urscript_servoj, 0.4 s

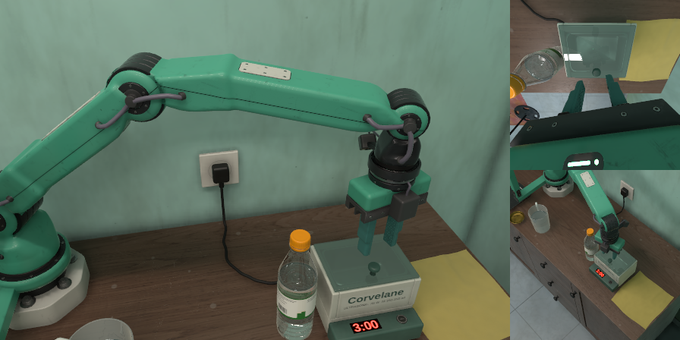R joints 18 46 53 81 59, 577 -185 189, 0 0 -100, 97 23 0, 40. Camera 294 -633 652, 16 82 -55, 98 -20 -1
servoj([0.3106, 0.8108, 0.9165, 1.4192, 1.0273])
rq_move(163)

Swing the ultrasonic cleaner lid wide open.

servoj([0.3127, 0.8382, 0.9112, 1.3949, 1.2621])
